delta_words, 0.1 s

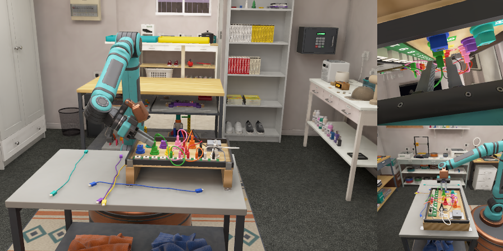R -132 449 1267, 85 53 -1, 1 0 100, 22. Camera 568, 1 29 96, 100 -2 0

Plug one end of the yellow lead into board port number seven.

R left 4 up 10 tipaway 0
